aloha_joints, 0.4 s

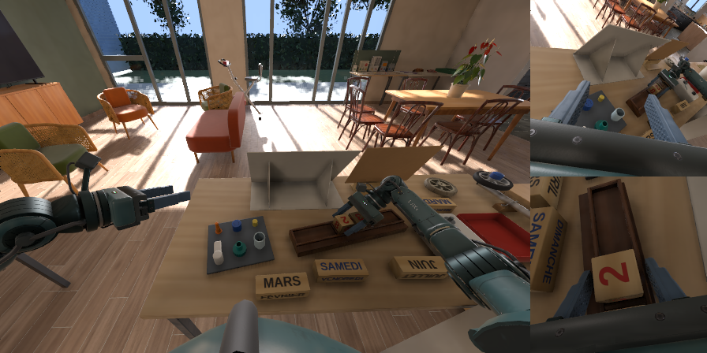R joints 40 40 -27 51 -89 97 -104, 493 -328 56, -10 71 -70, 99 13 -1, 68. L joints 11 64 -10 135 -104 40 15, 436 167 306, 62 -70 -35, -64 -71 29, 73. Torso joints 423. Base. Camera 116 -9 584, 79 -8 -61, -10 -99 0
[0.197, 1.118, -0.175, 2.348, -1.824, 0.695, 0.266, 0.67, 0.699, 0.699, -0.472, 0.897, -1.549, 1.693, -1.814, 0.62, 0.423, 0.000, 0.000, 0.000]

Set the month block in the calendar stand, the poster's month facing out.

[0.197, 1.118, -0.175, 2.348, -1.824, 0.695, 0.265, 0.67, 0.721, 0.736, -0.462, 0.933, -1.526, 1.736, -1.778, 0.62, 0.423, 0.000, 0.000, 0.000]
